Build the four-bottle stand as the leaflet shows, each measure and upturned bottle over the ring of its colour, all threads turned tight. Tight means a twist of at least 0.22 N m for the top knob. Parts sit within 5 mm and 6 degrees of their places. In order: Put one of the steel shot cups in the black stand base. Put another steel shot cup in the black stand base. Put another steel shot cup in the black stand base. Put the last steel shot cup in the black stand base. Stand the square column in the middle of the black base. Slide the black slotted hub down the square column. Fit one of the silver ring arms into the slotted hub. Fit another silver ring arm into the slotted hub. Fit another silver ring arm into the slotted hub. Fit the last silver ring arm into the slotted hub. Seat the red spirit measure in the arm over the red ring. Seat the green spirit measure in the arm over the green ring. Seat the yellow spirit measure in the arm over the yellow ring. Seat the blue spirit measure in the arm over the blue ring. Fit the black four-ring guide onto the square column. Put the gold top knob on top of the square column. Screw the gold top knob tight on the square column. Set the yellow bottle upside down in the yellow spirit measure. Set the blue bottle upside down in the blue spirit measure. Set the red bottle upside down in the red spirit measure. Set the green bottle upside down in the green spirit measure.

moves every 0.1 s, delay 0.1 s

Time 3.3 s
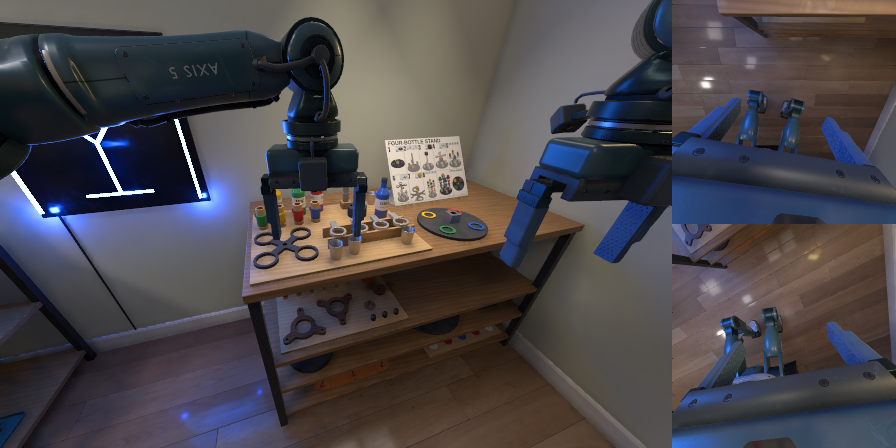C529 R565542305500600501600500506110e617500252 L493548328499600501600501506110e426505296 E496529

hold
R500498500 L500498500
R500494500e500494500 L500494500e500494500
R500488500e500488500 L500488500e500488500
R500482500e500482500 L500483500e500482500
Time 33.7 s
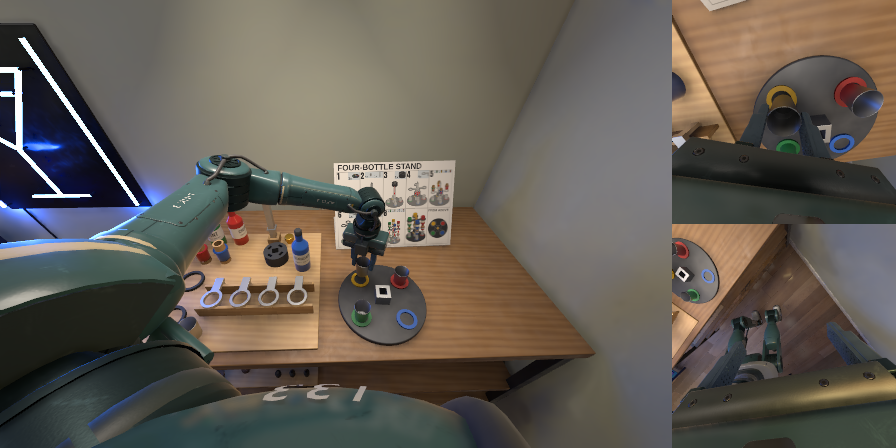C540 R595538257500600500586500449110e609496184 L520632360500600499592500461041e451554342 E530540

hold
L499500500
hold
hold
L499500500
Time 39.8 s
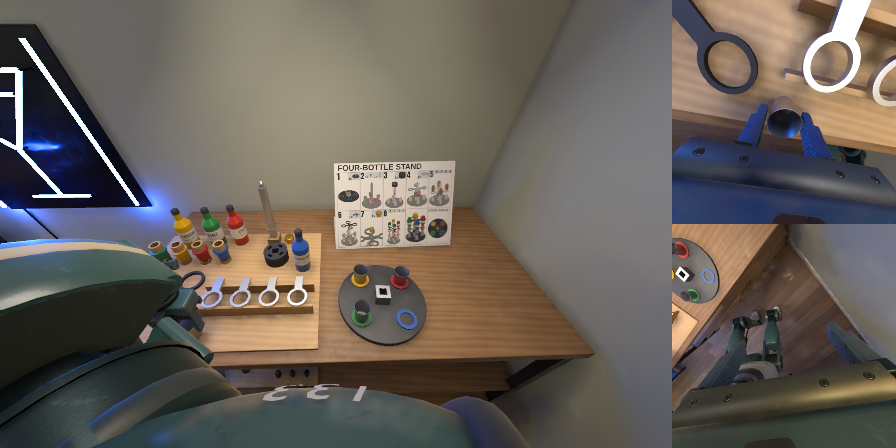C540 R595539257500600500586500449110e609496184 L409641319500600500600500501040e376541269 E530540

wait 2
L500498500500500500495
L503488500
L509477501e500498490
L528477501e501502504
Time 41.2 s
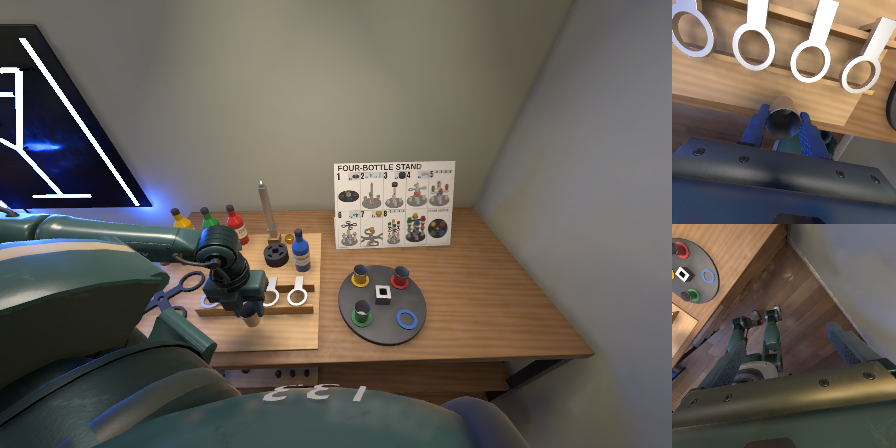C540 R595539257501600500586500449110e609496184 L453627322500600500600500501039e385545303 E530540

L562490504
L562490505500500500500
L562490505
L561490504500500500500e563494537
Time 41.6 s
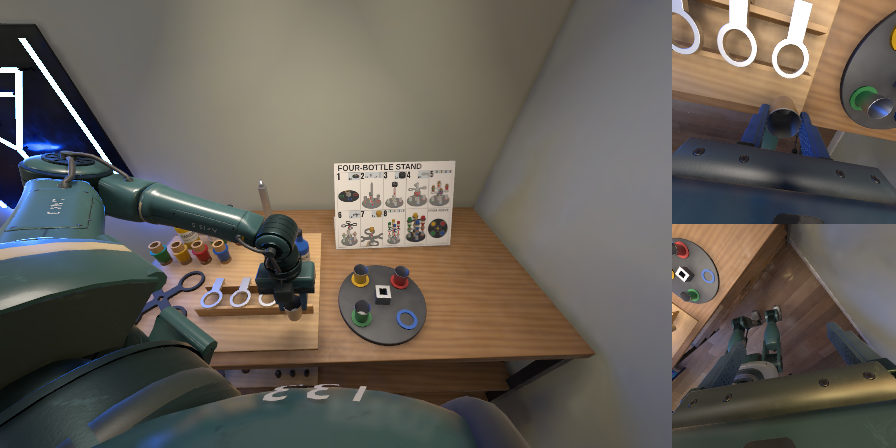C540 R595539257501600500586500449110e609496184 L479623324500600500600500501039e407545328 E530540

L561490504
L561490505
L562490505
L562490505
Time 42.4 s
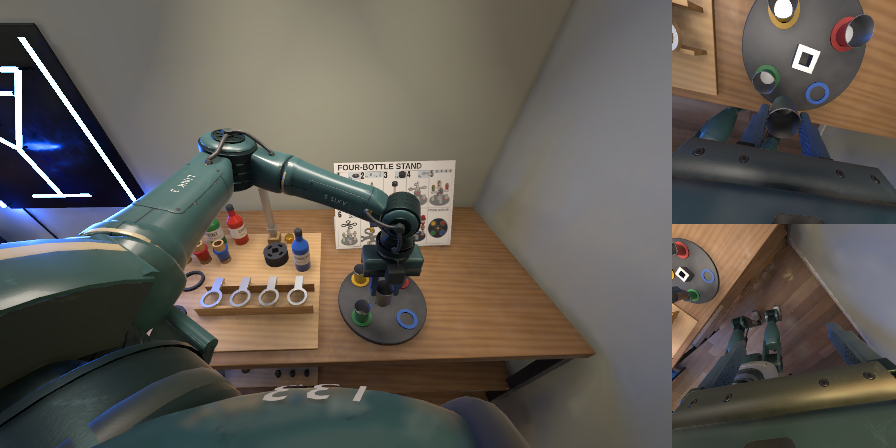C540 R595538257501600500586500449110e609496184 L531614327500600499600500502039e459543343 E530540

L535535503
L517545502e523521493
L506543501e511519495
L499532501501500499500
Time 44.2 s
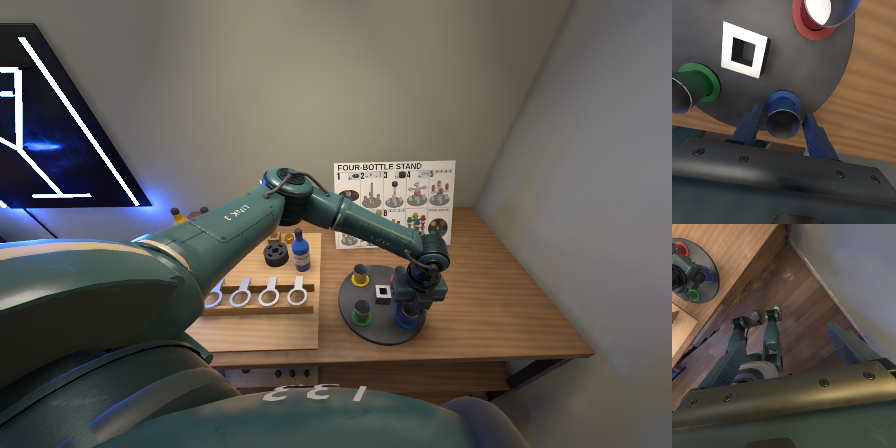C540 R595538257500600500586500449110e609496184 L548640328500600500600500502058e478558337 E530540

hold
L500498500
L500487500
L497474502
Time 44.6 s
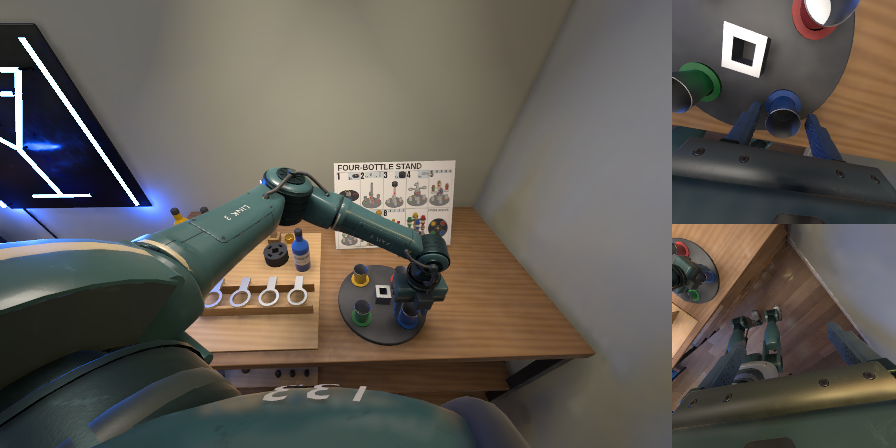C540 R595538257500600500586500449110e609496184 L548639328500600500600500502060e478557337 E530540

L483466512501500500500
L467467522502500500500
L456471529503500500500
L452474532504500500500
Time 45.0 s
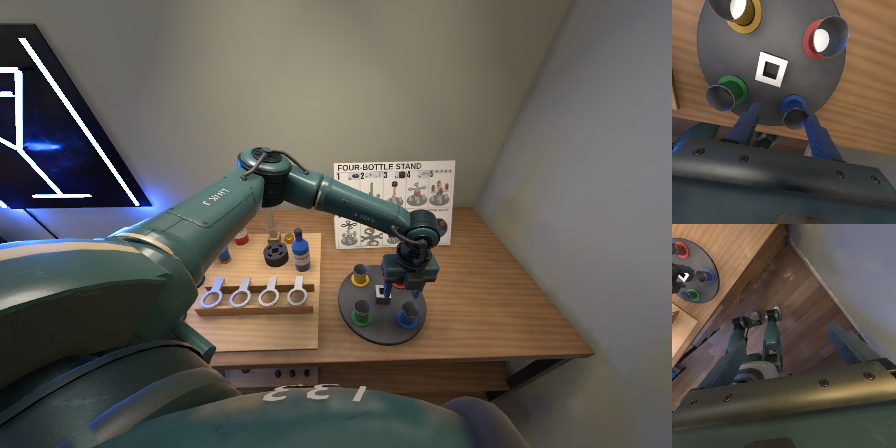C540 R595538257500600500586500449110e609496184 L539626334500600502600500502060e469550341 E530540

L451475533504500501500
L451477533503500501488
L451477533503500500500
L451476533504500500500e452486492
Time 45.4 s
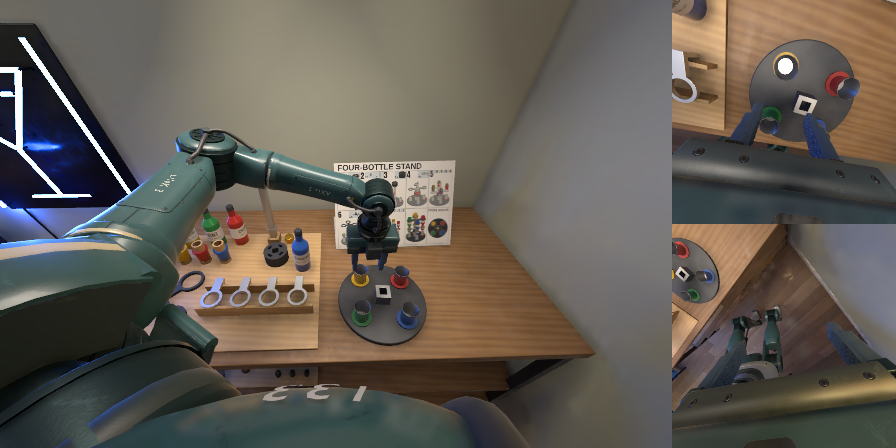C540 R595538257500600500586500449110e609496184 L518616348500600507600500502050e448543343 E530540

L451476533504500501500e454486489
L451476533504500501500e455490486
L451477533504500500500e459492484
L451476534504500500500
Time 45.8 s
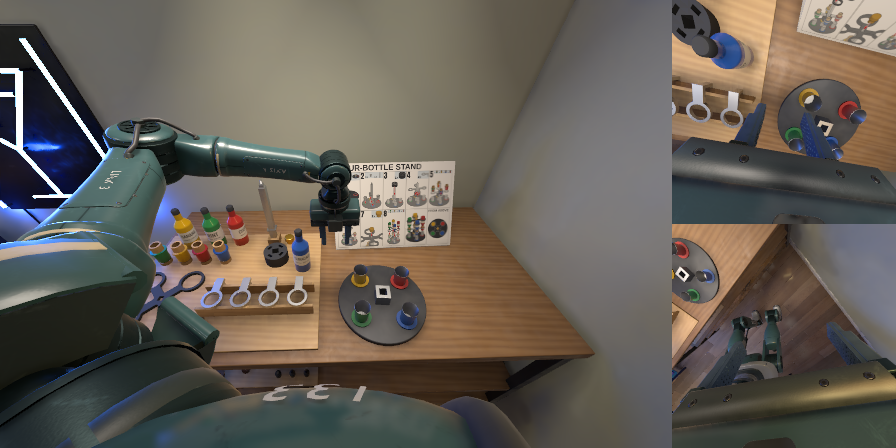C540 R595539257500600500586500449110e609496184 L497605362500599513600500501048e428538338 E530540

L451476534504500501500
L451475535504499501500
L451476534504499500500
L451476534504500500500
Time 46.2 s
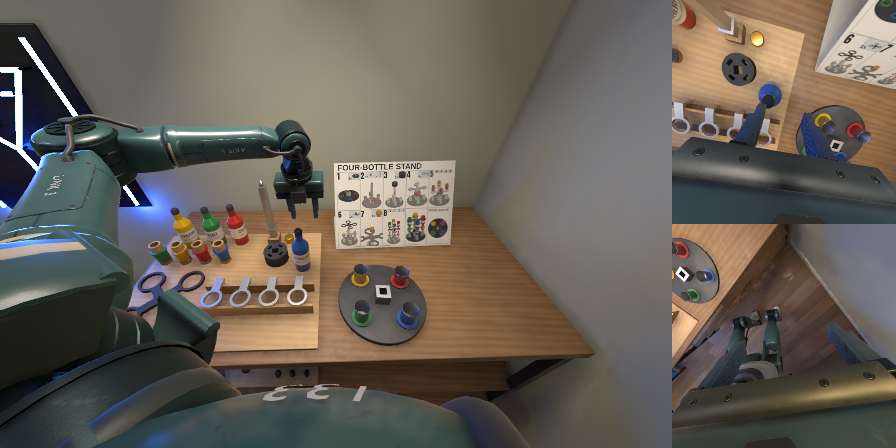C540 R595538257500600500586500449110e609496184 L476595376500598518600500502048e412536331 E530540

L450476534504500501500
L451476534504500501500
L452476533504500500500
L455478532504500500500
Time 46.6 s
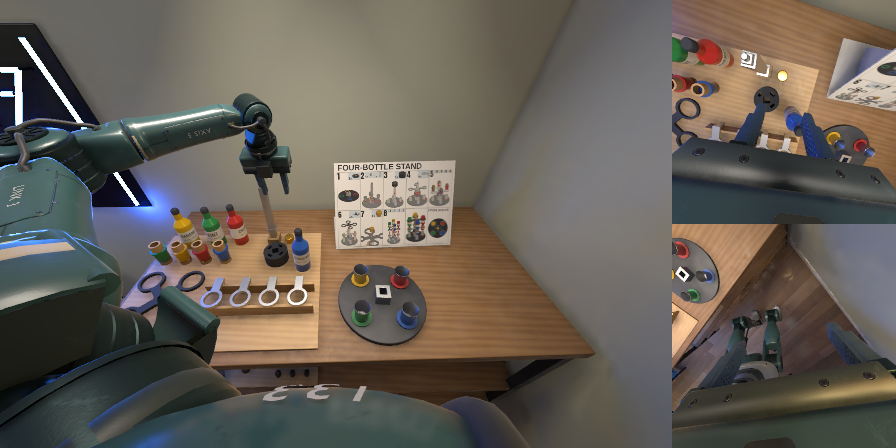C540 R595538257500600500586500449110e609496184 L456585390500597522600500502048e404537325 E530540

L466490525503500501500e496498496
L479503518502500501500e500497500
L491506509
hold
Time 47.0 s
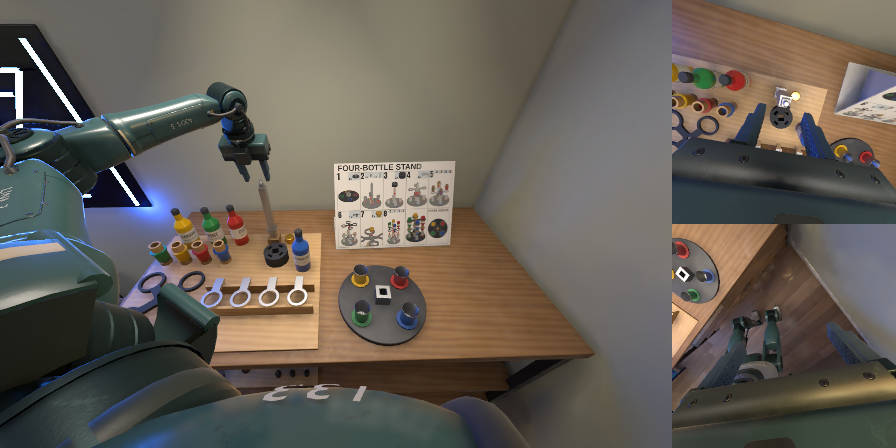C540 R595539257500600500586500449110e609496184 L443583399500597525600500502048e402537323 E530540

L500500500
hold
L500502501
L501510503500499500500
L500520505
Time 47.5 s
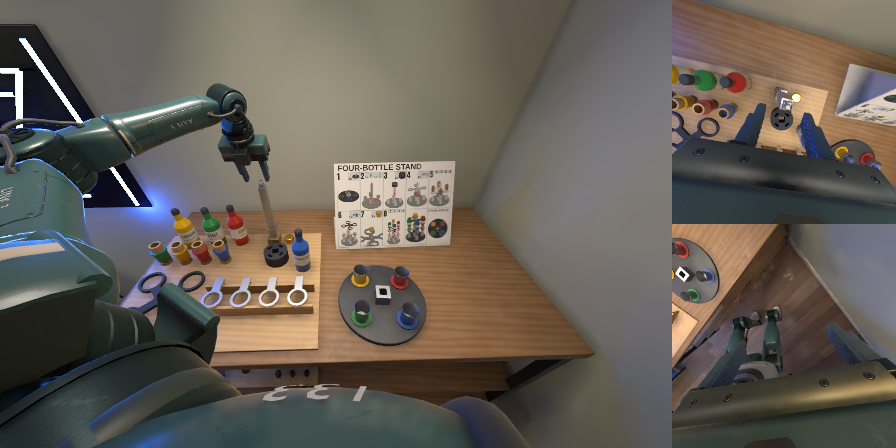C540 R595539257500600500586500449110e609496184 L443583400499597526600500502048e402537323 E530540

L500528507501498500500
L500532508
L500529508
L500523507500499500466
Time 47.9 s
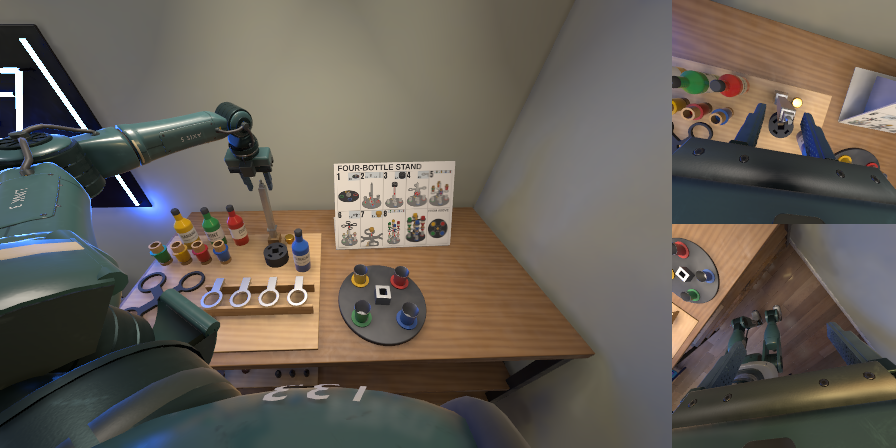C540 R595539257500600500586500449110e610496184 L443593402499596526600500504048e403539324 E530540

L500513503
hold
L500500500
hold
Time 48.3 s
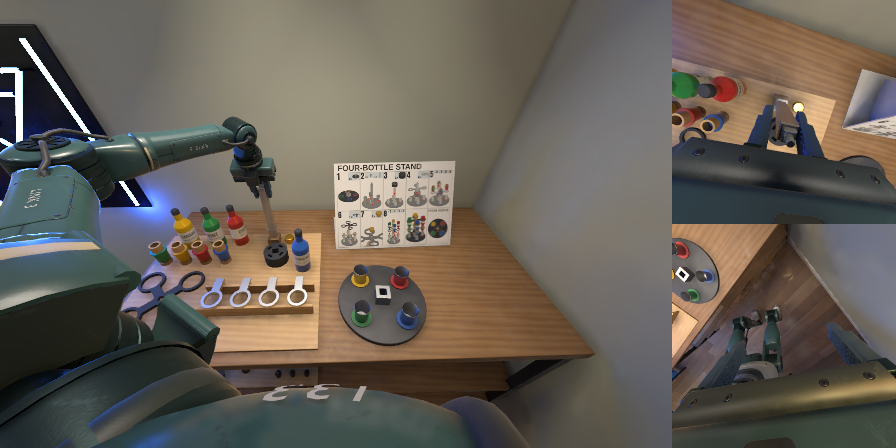C540 R595539257500600500586500449110e609496184 L443600404498596526600500505025e405540326 E530540

hold
L500497500
L500486500500500500493
L502473500500500500504
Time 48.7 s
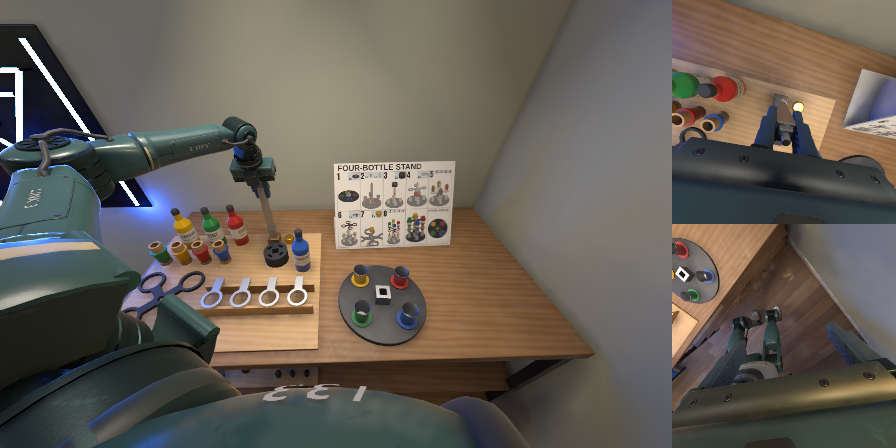C540 R595539257500600500586500449110e609496184 L443599404498597526600500505020e405540326 E530540

L512464497
L526464492501501500500
L543473487
L555485484500502500500e519488512
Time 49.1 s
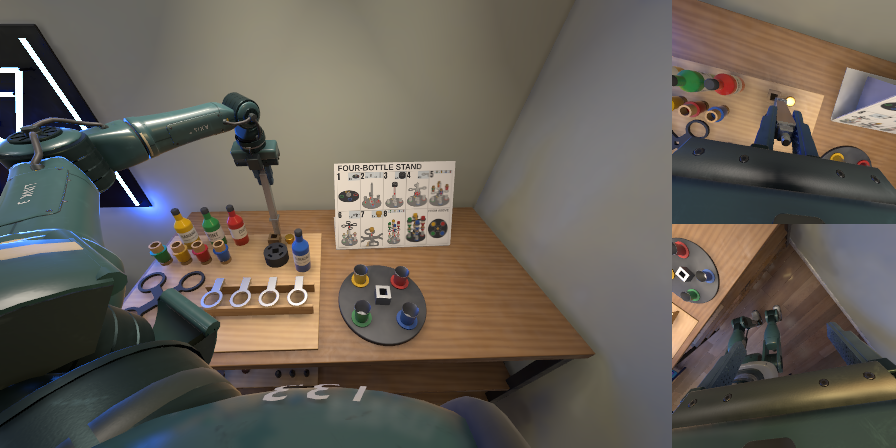C540 R595539257500600500586500449110e610496184 L450586402498596526600501504020e406537326 E530540

L561492483
L562492482499502499500
L563492481
L561492482500502500500
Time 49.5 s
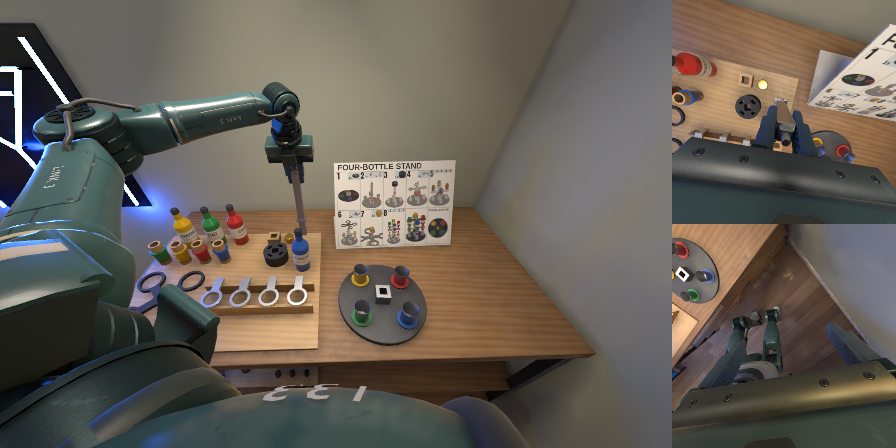C540 R595538257500600500586500449110e609496184 L475581395500597526600500502020e416532332 E530540

L561492482
L561492481500502500500
L560492478e541489510
L557492473500502500500e540488507
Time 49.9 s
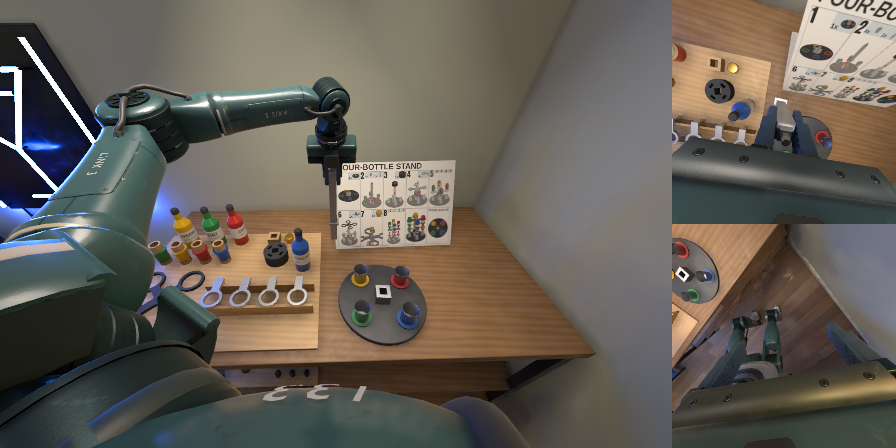C540 R595538257501600500586500449110e609496184 L501578387500597526600500499020e432529338 E530540

L551491465500502500500e535489504
L545492456500502500500e530492502
L537492449500502500500e524491500
L531493444500502500500e522491499
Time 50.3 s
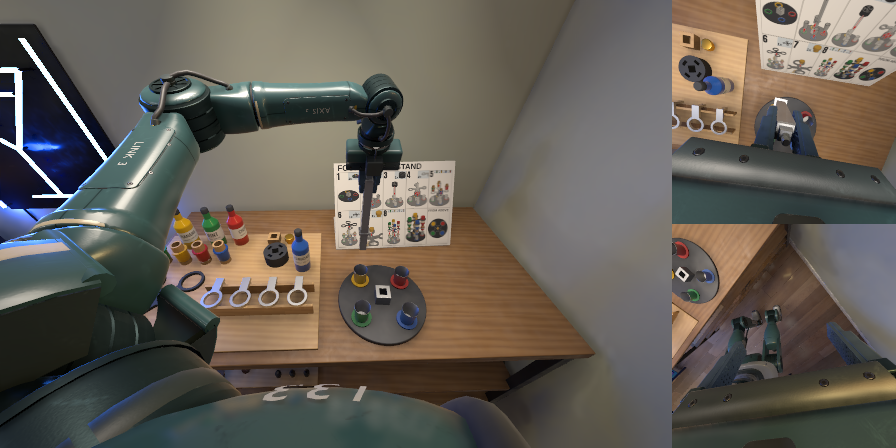C540 R595539257500600500586500449110e609496184 L522576371500596527600500497020e447525340 E530540

L527495442499502500500e521490498
L523500445499502500500e521493498
L515516463e516502500
L507530482e510510502
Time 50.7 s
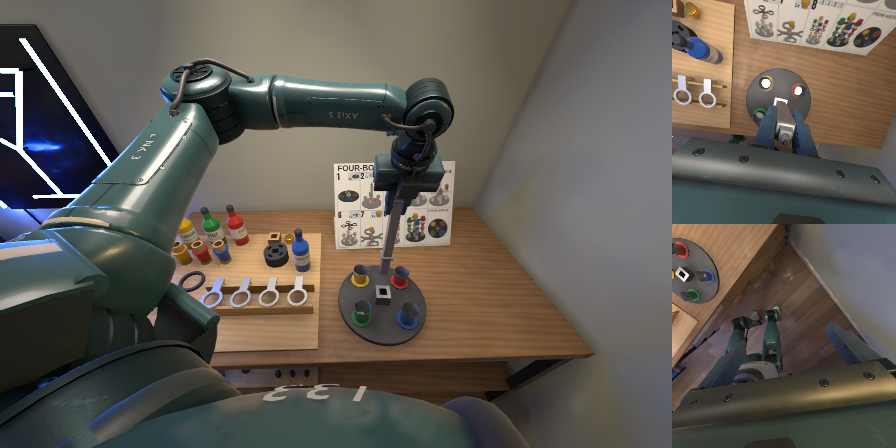C540 R595539257500600500586500449110e609496184 L533575348502596527600500494020e456521340 E530540

L501530496
L500520499
L499509500
hold
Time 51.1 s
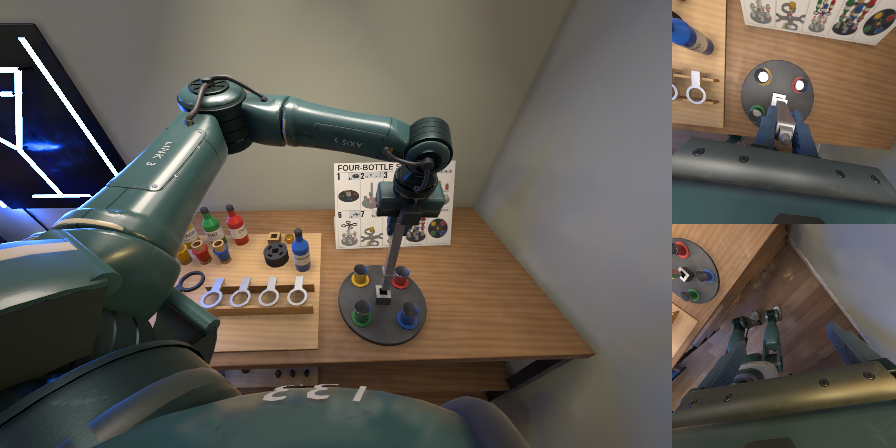C540 R595539257500600500586500449110e609496184 L534586346501596526600500494020e459525340 E530540

hold
L500499500
L500500500
L499502499
L498504498
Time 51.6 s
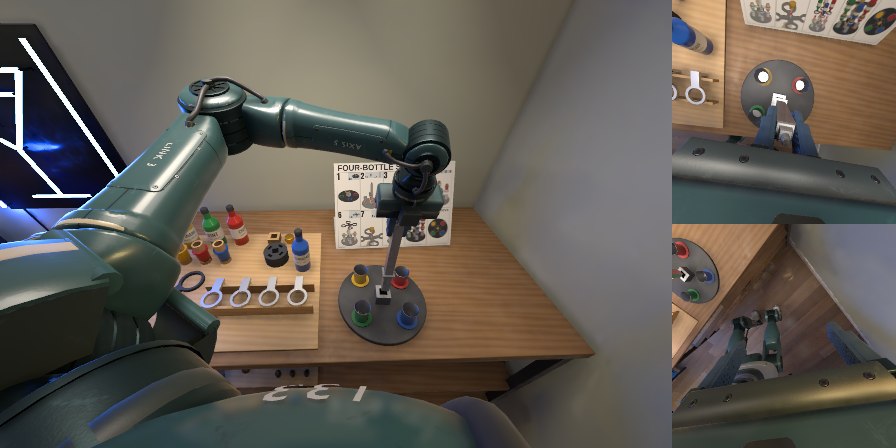C540 R595539257500600500586500449110e609496184 L534586346502596526600500494020e459526341 E530540

L498505498
L499505499
L499507500
L500507500
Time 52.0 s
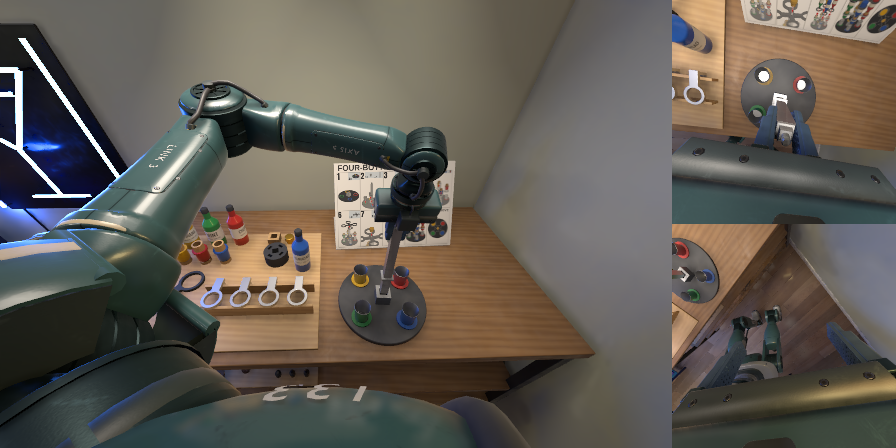C540 R595539257500600500586500449110e609496184 L533589346502596526600500494020e458527341 E530540

L500505500
hold
hold
hold
L500508499
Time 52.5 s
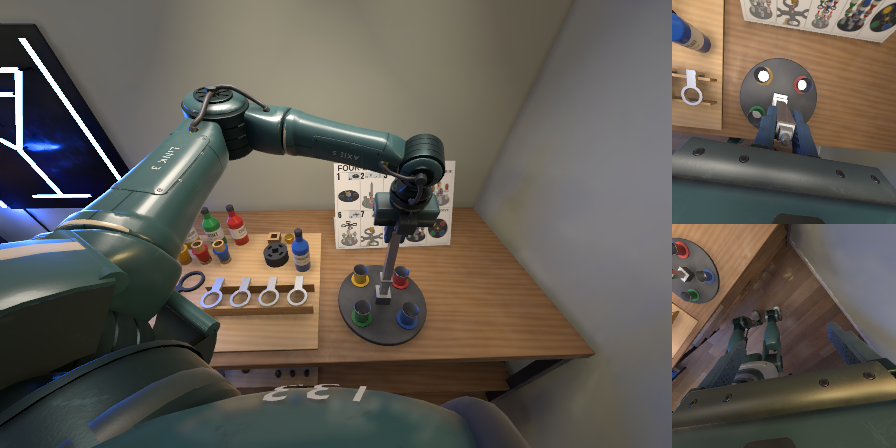C540 R595539257500600500586500449110e609496184 L533591346502596526600500494020e458528341 E530540

L500516499
L500519499
L500514500500500500522
L500508500
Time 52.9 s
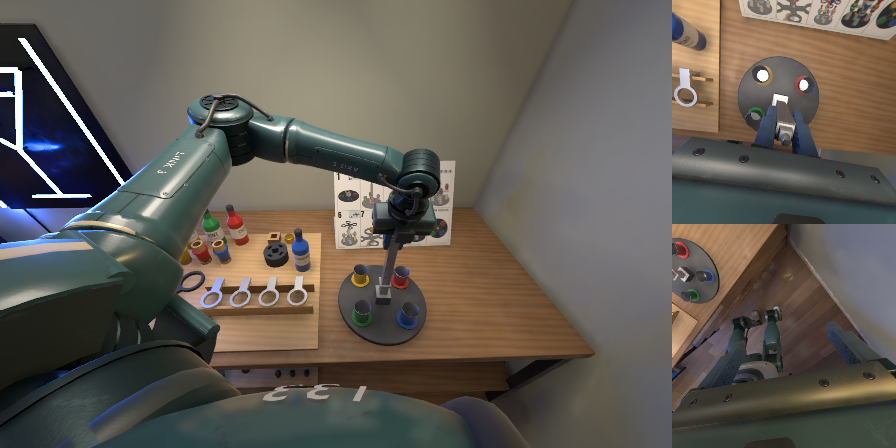C540 R595539257500600500586500449110e609496184 L533597346502596527600500494020e459531341 E530540

hold
hold
L499498499
L499487496
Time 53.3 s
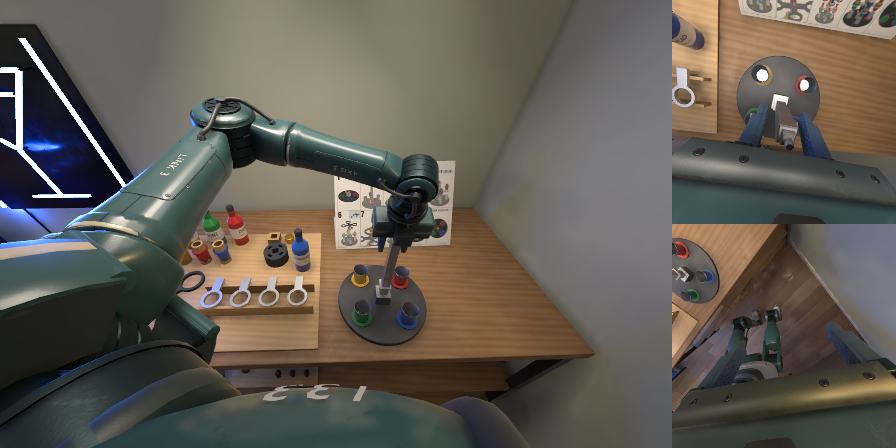C540 R595539257500600500586500449110e609496184 L533598346502596527600500494042e459532342 E530540

L499473493
L495460488500501500500
L486456486501502500540
L466473486504505500540
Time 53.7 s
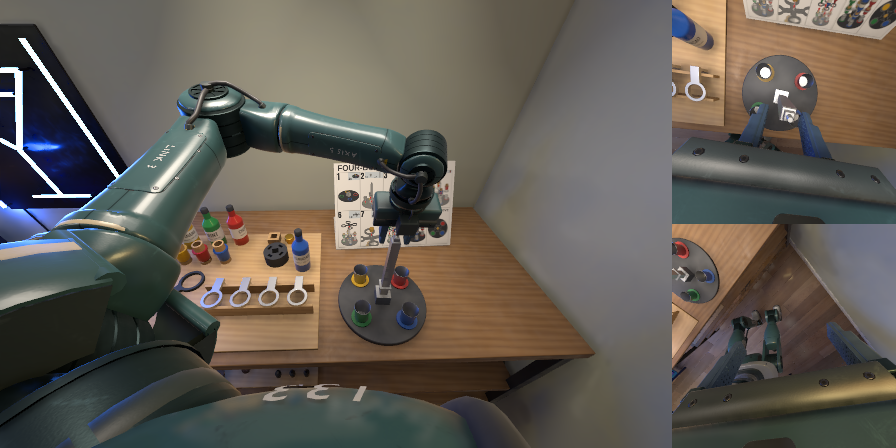C540 R595539257500600500586500449110e609496184 L532586342502596527600500493042e458527341 E530540

L448496489506508500540e447496496
L439508492506510499540e436504492
L438510495506510499540
L440510503507510498533
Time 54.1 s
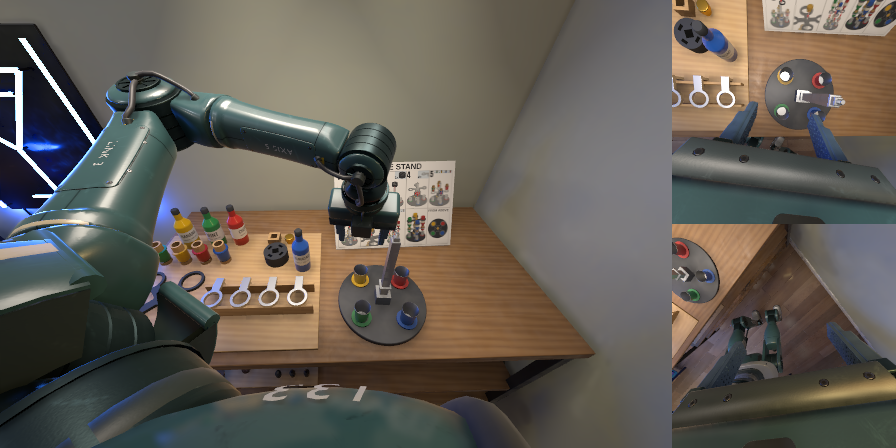C540 R595539257500600500586500449110e610496184 L511583338507594534598499481073e438524339 E530540

L443511513508510498500
L447510524508511498500
L450510533507510498500
L454509540507510497500
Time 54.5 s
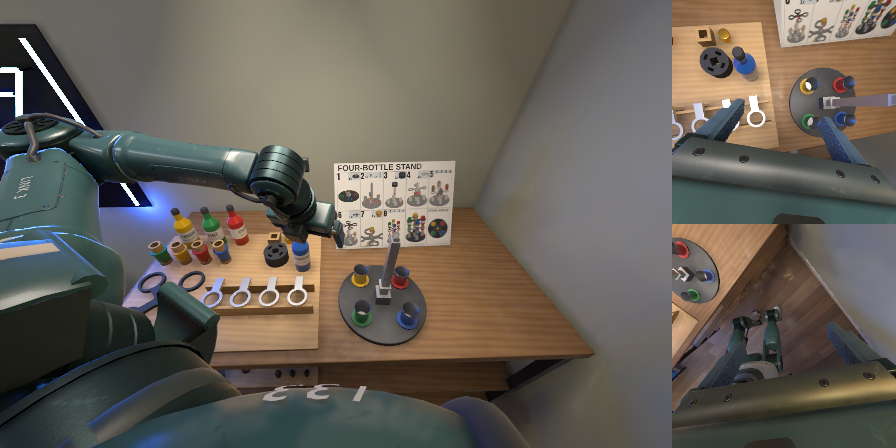C540 R595539257500600500586500449110e610496184 L487587345516589543594500467102e407534327 E530540

L457509544507509497500
L458510546507509497500
L458512546507509497500
L460519543507509497500e485512470
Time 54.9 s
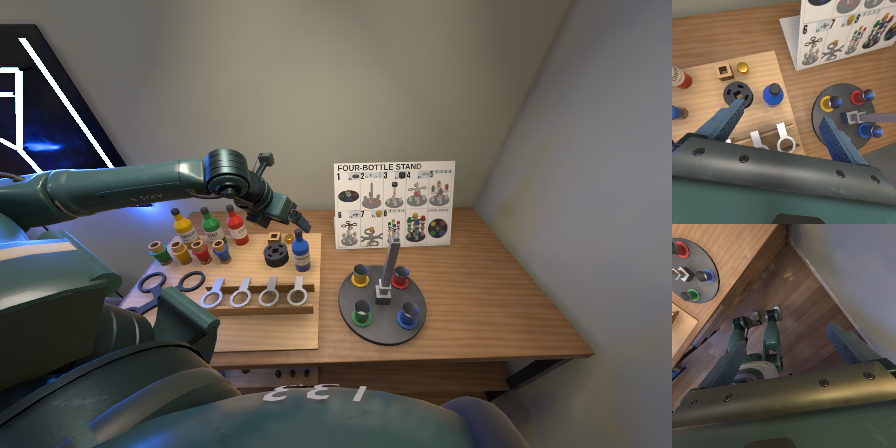C540 R595539257500600500586500449110e609496184 L468592363525584548589499454102e388544307 E530540

L463528540507508497500e490509480
L470538534506507497500e496505491
L475548527504505498500
L483554518503503499500
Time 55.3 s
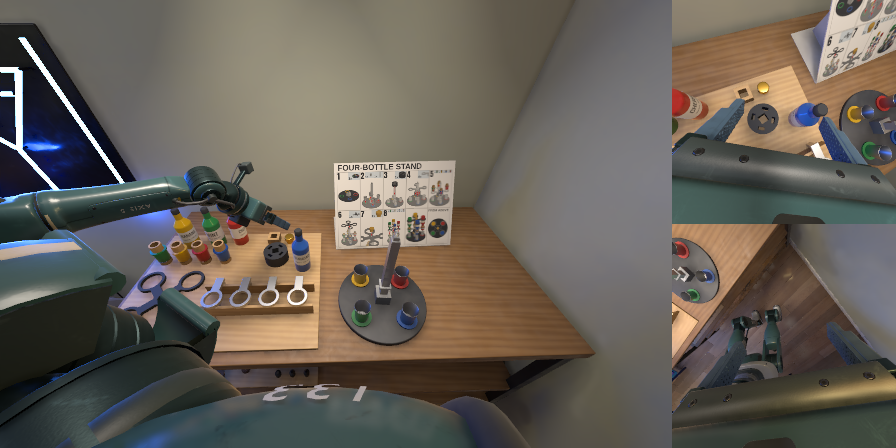C540 R595538257500600500586500449110e609496184 L454605379534579551583500444102e383547298 E530540

L490555510502502499500
L496547504
L499534501
L501519499
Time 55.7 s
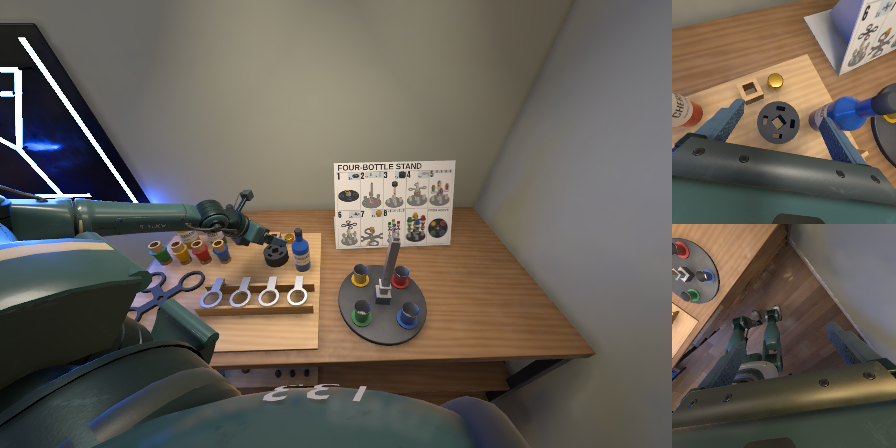C540 R595538257500600500586500449110e609496184 L450626383537577552581500442102e386546304 E530540

hold
hold
hold
hold
L501509502499500500500
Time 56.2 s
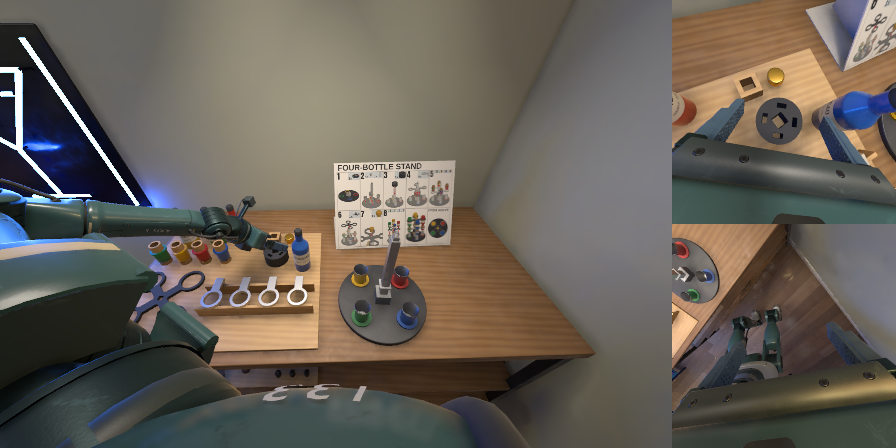C540 R595538257500600500586500449110e609496184 L450629383537577552581500442102e388546307 E530540

L502518504
L502526503
L501529501
L500527500
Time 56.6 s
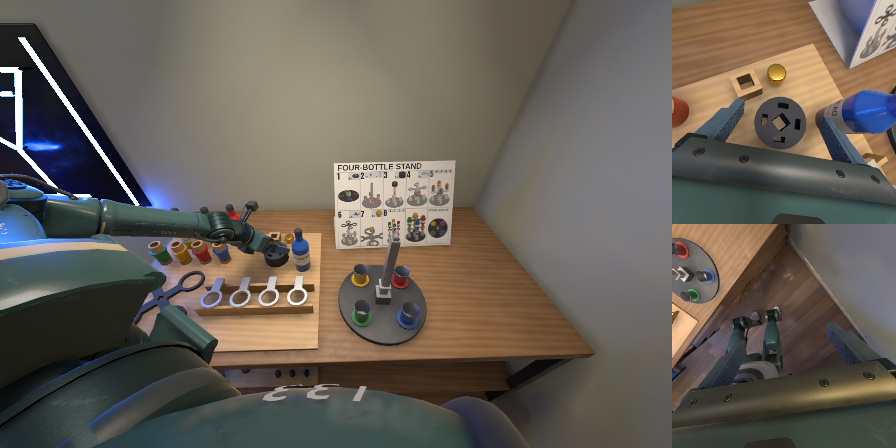C540 R595538257500600500586500449110e609496184 L450635384537578551581500442102e391546311 E530540

L500521500499501500469
L500511500
L500504500500500500500
hold
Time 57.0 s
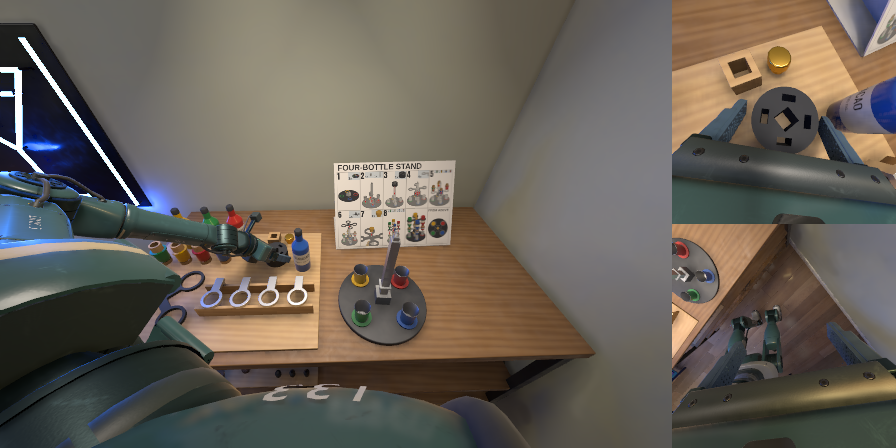C540 R595538257500600500586500449110e609496184 L451644384537578550581500441091e395548316 E530540

hold
hold
L499498500
L499486501500500500492
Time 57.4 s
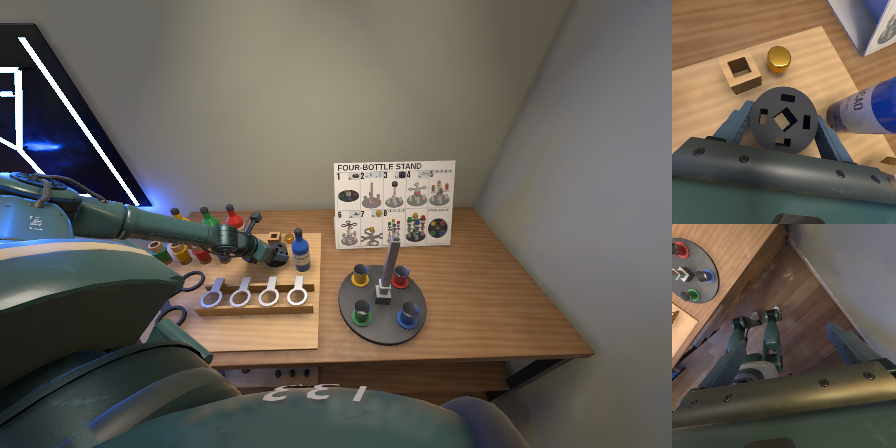C540 R595538257500600500586500449110e609496184 L451644384537578551581500441078e395548316 E530540

L500471501
L501459501
L501452499
L502449498e483498475
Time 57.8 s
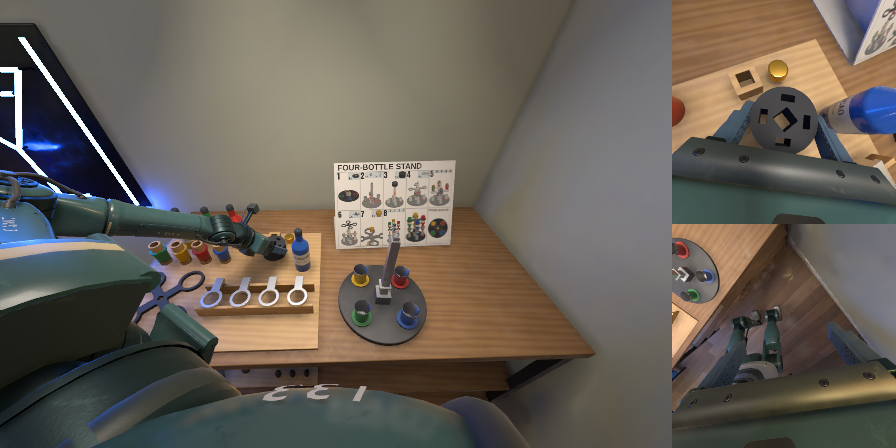C540 R595538257500600500586500449110e609496184 L450634384537578550581499442077e391546311 E530540

Re500498500 L504450495501501500500e487497478
L509451488
L513454479500502500500
L519458470500503499500
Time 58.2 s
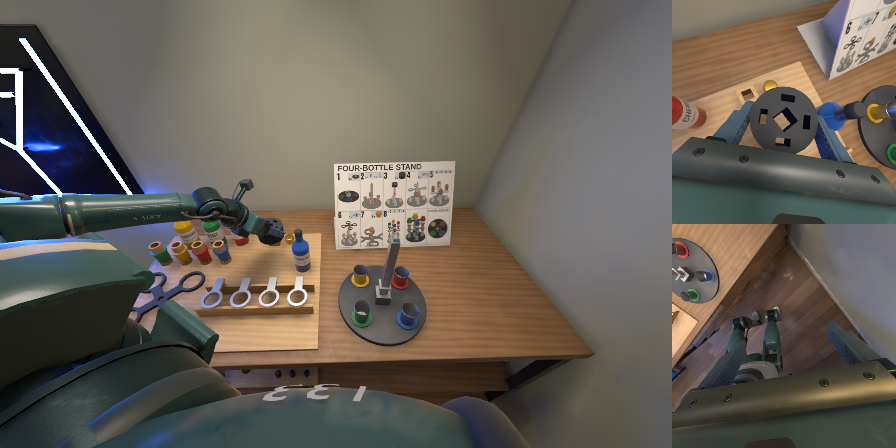C540 R595539257500600500586500449110e609496184 L452614381537578550581500441077e384546301 E530540

L524464461500504500500
L530471455500505500500
L536475453500505500500
L542478457500505500500
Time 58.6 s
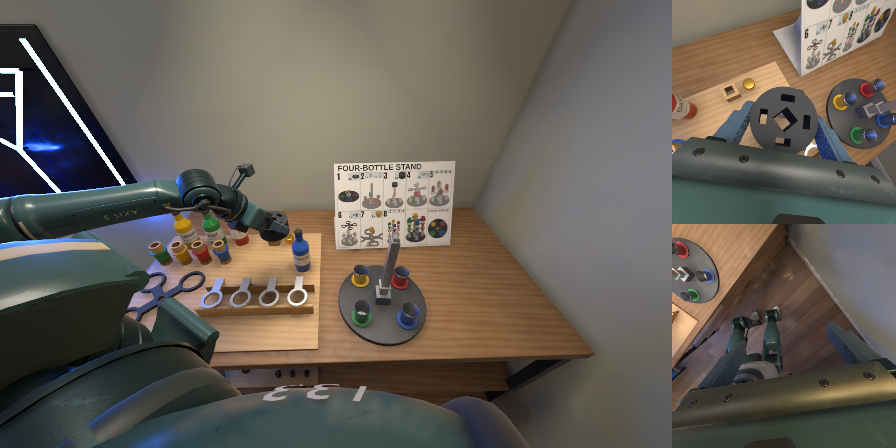C540 R595539257500600500586500449110e609496184 L461598366539578548578500437077e381546293 E530540

L548477463500506500500
L553477474499506500500
L557477482499506500500
L559478489500505500500
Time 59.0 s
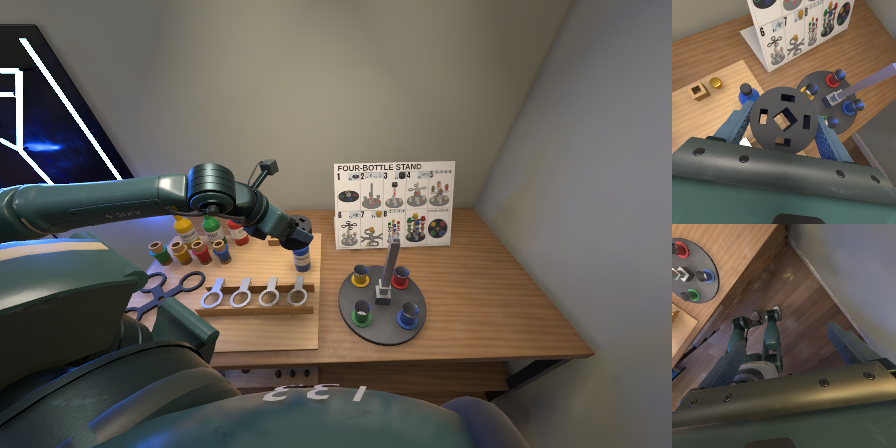C540 R595539257501600500586500449110e609496184 L480588351543578546573500432077e386544303 E530540

L560477493500505499500
L560477496500505499500e555481549
L559477496500505500500e557476541
L559477496500505500500
